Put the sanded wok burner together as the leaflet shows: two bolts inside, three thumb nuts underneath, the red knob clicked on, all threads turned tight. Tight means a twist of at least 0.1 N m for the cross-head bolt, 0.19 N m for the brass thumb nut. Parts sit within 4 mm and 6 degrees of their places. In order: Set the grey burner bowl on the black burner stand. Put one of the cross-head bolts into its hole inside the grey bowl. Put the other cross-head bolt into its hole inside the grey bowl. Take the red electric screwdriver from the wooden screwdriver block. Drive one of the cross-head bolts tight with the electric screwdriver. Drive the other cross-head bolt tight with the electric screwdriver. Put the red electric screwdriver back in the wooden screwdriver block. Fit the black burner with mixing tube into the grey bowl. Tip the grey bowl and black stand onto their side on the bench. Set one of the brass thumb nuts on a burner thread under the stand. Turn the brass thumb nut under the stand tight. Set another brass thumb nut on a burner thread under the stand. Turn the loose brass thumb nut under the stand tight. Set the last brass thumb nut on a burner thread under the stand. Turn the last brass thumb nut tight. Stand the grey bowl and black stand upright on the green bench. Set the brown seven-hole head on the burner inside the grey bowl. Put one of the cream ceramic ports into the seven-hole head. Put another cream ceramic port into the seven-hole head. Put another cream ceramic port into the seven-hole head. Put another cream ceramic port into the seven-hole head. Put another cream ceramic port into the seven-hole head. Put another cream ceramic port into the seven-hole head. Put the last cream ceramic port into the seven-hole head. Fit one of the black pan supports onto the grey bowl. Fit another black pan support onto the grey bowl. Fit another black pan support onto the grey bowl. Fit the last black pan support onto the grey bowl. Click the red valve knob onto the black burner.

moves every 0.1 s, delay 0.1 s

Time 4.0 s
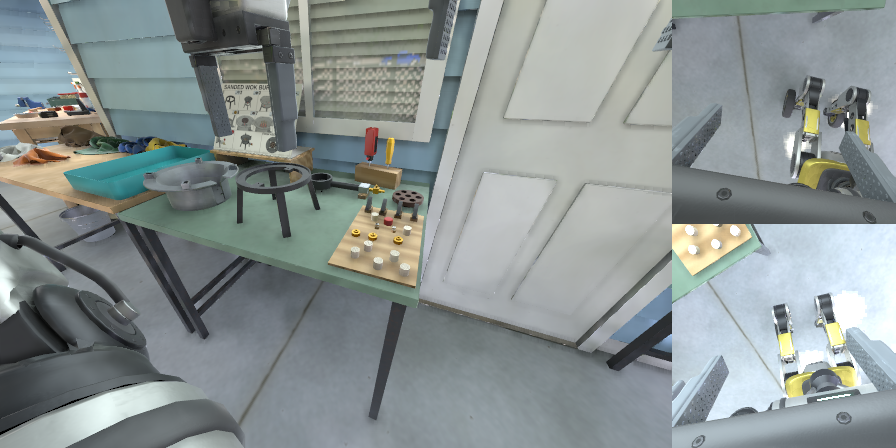C532 R534496297500600500580500440110e557471235 L478515319500600500580500440110e416479287 E537533

hold
R500498500 L500498500
R500493500e500493500 L500493500e500493500
R500487500e500485500 L500487500e500486500
R500480500e500480500 L500481500e500480500
R500475500e499480501 L500476500e501478500
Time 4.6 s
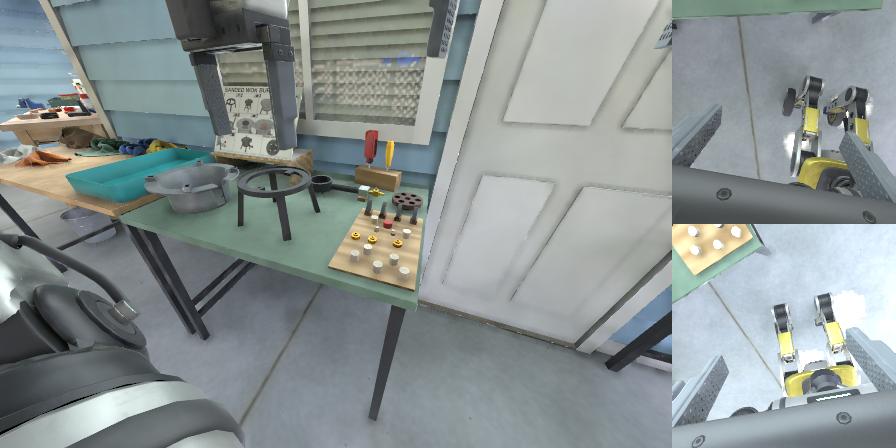C532 R534496297500600500580500440110e556472235 L478515319500600500580500440110e416480287 E537533

R500474500e498479502 L500474500e501477500
R500476500e498479501 L500475500e501478500
R500478500e499479500 L500477500e501479500
R500479500e500479500 L500479500e500479500
R500480500e501479500 L500480500e500479500
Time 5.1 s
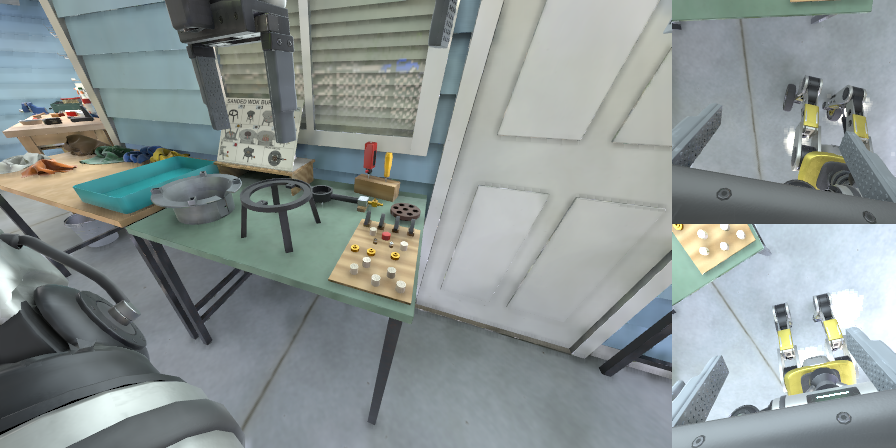C532 R534494297500600500580500440110e556472236 L478513319500600500580500440110e416480287 E537533

R500480500e501479500 L500480500e500479500
R500480500e501479500 L500480500e500479500
R500479500e500479500 L500480500e500479500
R500480500e500479500 L500480500e500479500
R500480500e500479499 L500480500e500480500
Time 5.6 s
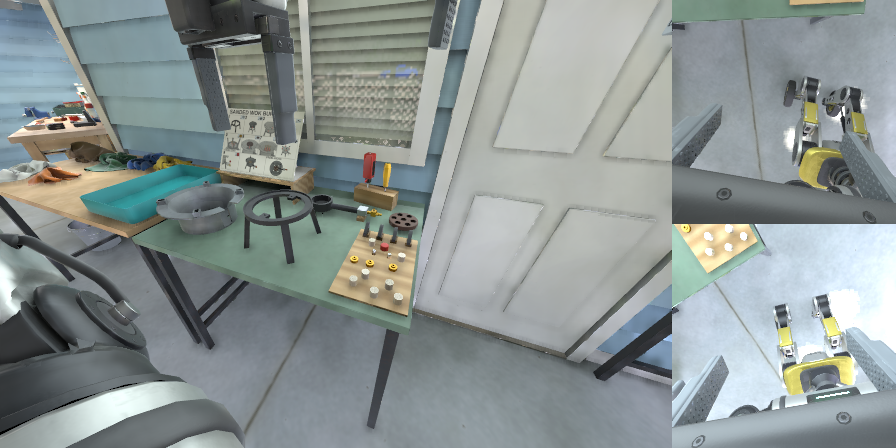C532 R534495297500600500580500440110e556473236 L478513319500600500580500440110e416480287 E537533

R500480500e500479499 L500480500e500480500
R500483500e502479498 L500483500e499481501
R500489500e504482498 L500489500e498485501
Re503491499
hold
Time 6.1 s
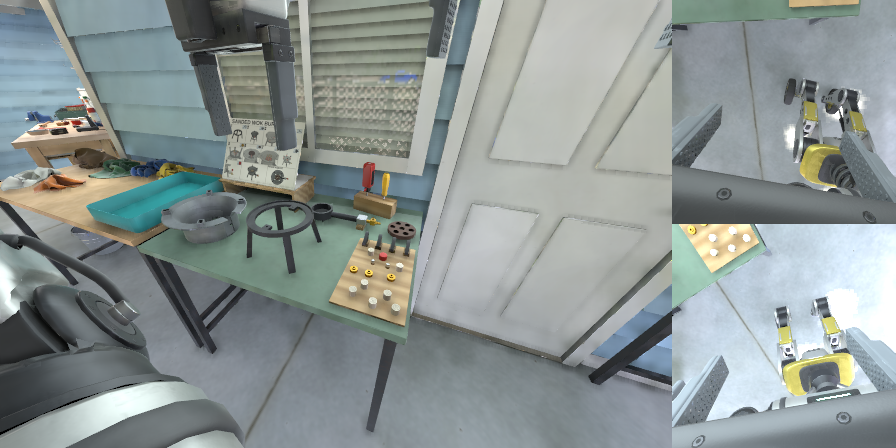C532 R534496297500600500580500440110e557472235 L478515319500600500580500440110e416480287 E537533

hold
hold
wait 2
L501500500500500499500
L503501499499500497500
L506501497497499495500
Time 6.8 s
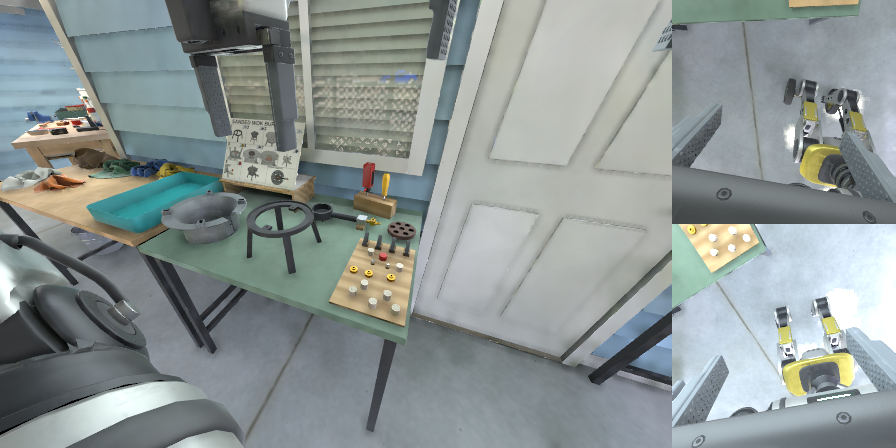C532 R534496297500600500580500440110e557471235 L478515319501600500580500440110e416479287 E537533

L510501495495499492500e497502500
L514501493494498489500e495503499
L517500492492498486500e493506501
L520499491490497483500e492509502
L523496490489496480500e490510503
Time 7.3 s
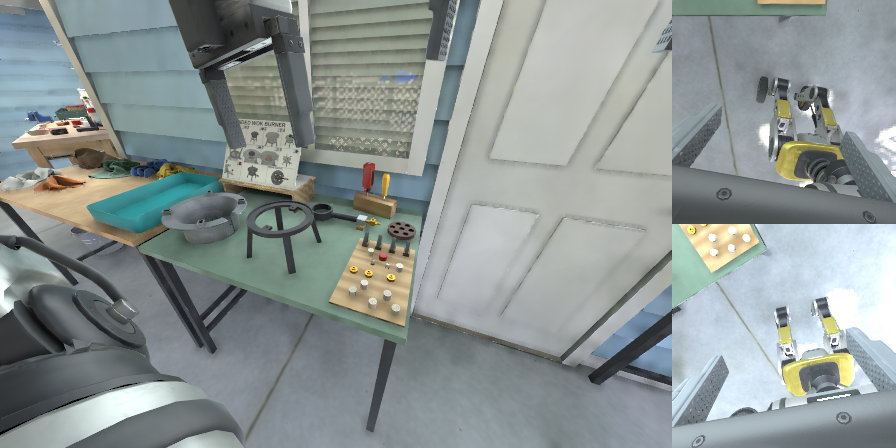C532 R534496297500600500580500440110e557471235 L484516317517598491580481443110e413481288 E537533

L526491489487495478500e489511503
L527485489485494476500e489513504
L528480491482492475500e489515505
L528473493480490473500e488516505
L526466496477489472500e488518506
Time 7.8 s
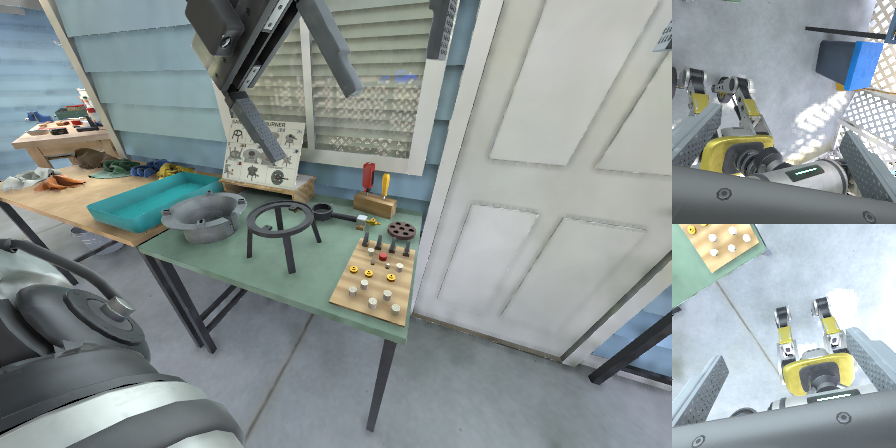C532 R534496297500600500580500440110e557471235 L497510311556577472568437462110e408488290 E537533

L523460501474488471500e488519507
L519456509471487471500e488521507
L513453518468485471500e489522508
L507452527464484472500e490524508
L500455537461485474500e491524510
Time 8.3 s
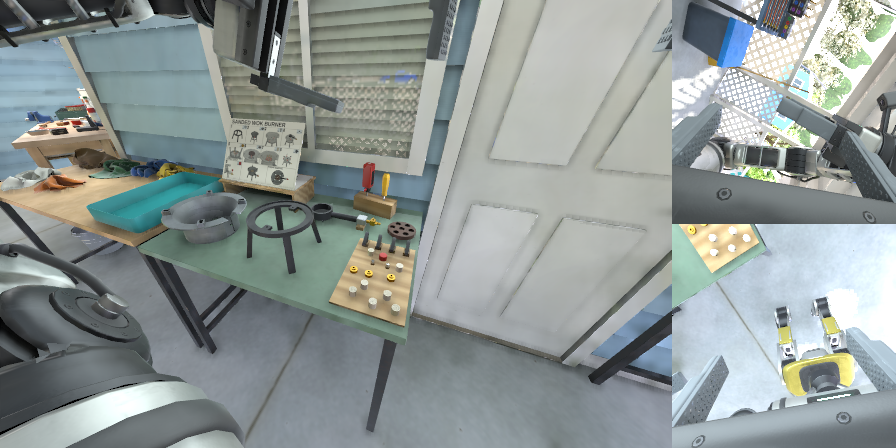C532 R534496297500600500580500440110e557471235 L509488314592520465527405516110e402498293 E537533

L495462547457485476500e492526511
L491473556454486478500e493526511
L488488561451487480500e496527512
L489504564448489484500e496528512
L492522563445492488500e498528513
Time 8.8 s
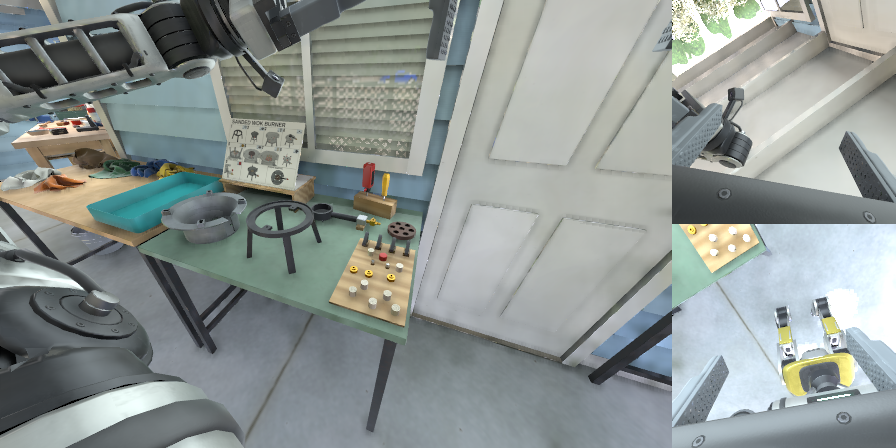C532 R534496297500600500580500440110e557471235 L506471340593463501478447582110e398511299 E537533

L498540557443495491500e501527514
L506556546442498494500e503528515
L514569532442502498500e505526516
L520579516441506502500e506526516
L520583504439507505500
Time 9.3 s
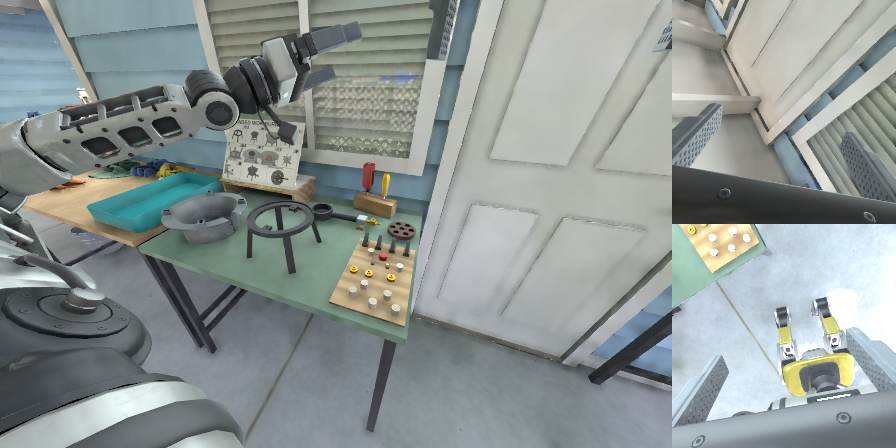C532 R534496297500600500580500440110e557471235 L507495366587477544470547583110e399525306 E537533

L514583496437506506500
L501579500436500507500
L484571508437492507500
L469561515440484507500
L461552516445479507500
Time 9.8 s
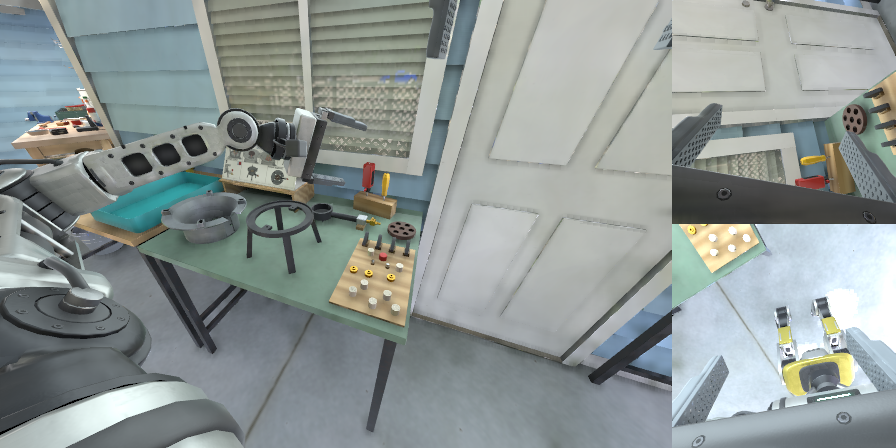C532 R534496297500600500580500440110e557471235 L510536369588534534466594492110e403534312 E537533

L457544513450477506500
L456539509453476506500
L457534504455475506500
L458529499458475506500
L460525495461476507500
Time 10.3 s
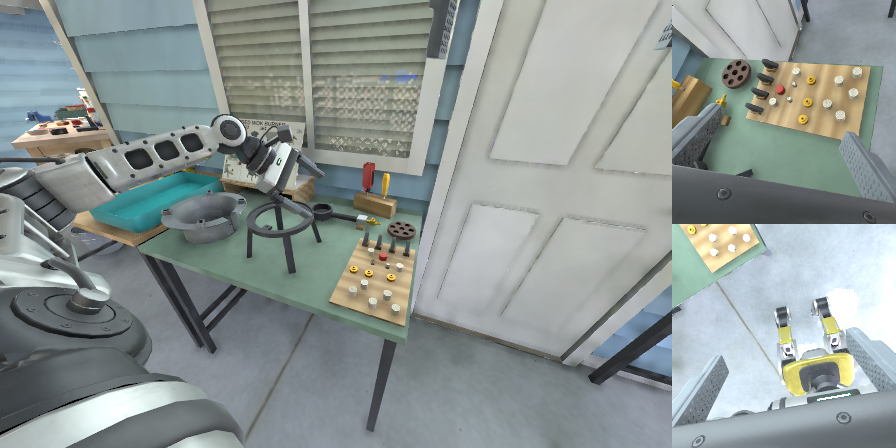C532 R534496297500600500580500440110e557471235 L488560374571568517482541410110e402533311 E537533

L462520492463477507500e499501500
L465516491466479506500e499502500
L468513490469480506500e499501500
Re500499500 L471510489472481506500e499503499
L474507488474483506500
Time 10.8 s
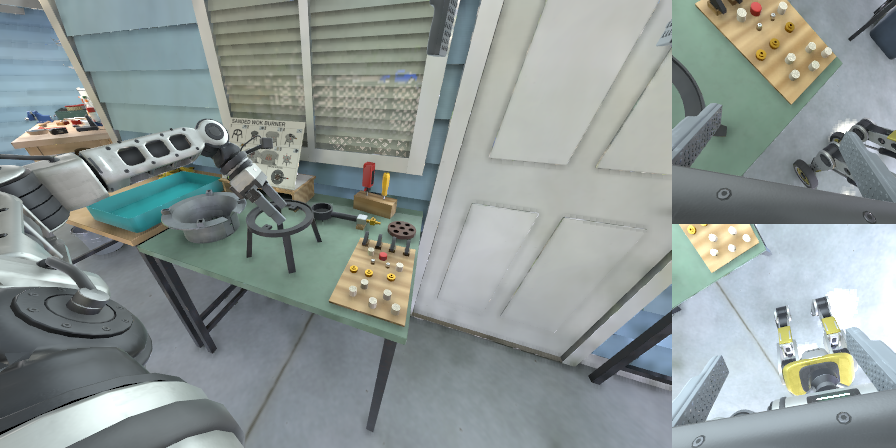C532 R534496297500600500580500440110e557471235 L468570370560580494522476405110e401532310 E537533

L475505488474484506500
L477504489478486506500
L482502490482489505500
L485501491485490504500
L488501493488492504500
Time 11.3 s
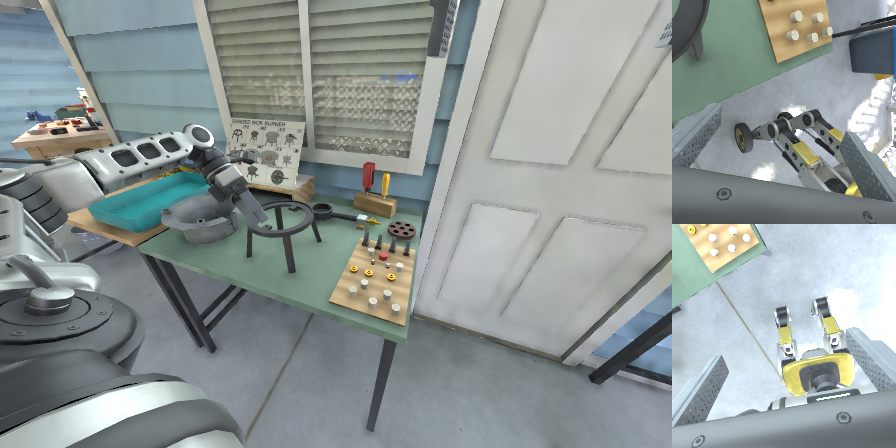C532 R534496297500600500580500440110e557471235 L456572365556579476548445432110e401532310 E537533

L491500495491494503500
L494500497494496502500
L496500498496498501500
hold
hold
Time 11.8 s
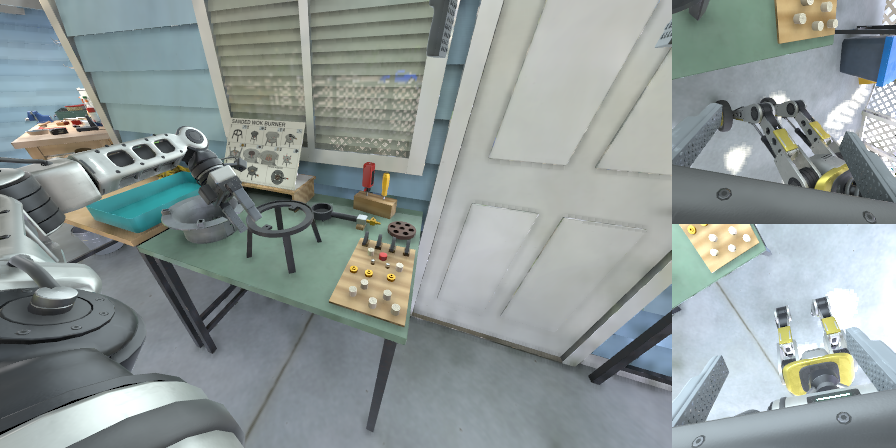C532 R534496297500600500580500440110e557471235 L452572362556577469557438447110e401532310 E537533

hold
E493504
E471515
E439532
E408549
E390558
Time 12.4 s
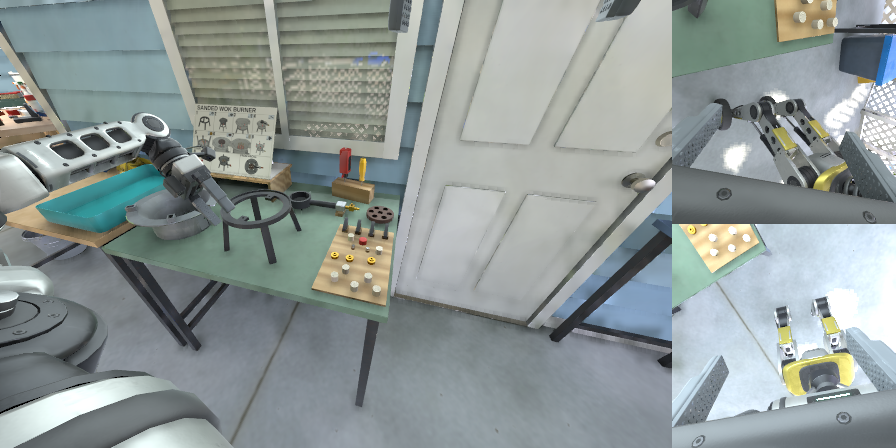C537 R524494302500600500588500453110e555469244 L433571354559577477564437456110e390531295 E528537

E391558
E411546
E445529
hold
hold
